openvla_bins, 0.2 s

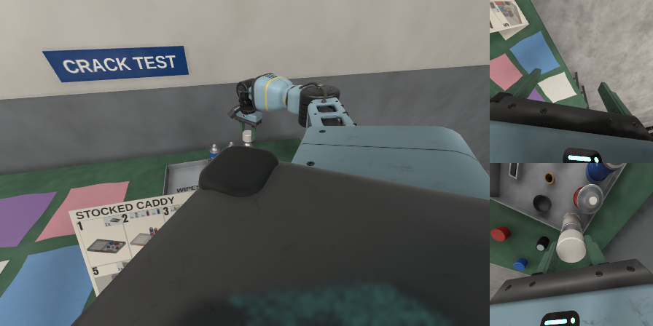R 13 -125 838, 0 75 67, -80 -40 44, 49. L -576 201 48, 0 75 66, -46 59 -67, 110. Base. Head -63 41. Camera 646, 0 -75 -66

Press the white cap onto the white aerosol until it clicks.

128 128 128 128 128 128 90 128 128 128 128 128 128 255 128 128 128 128 128
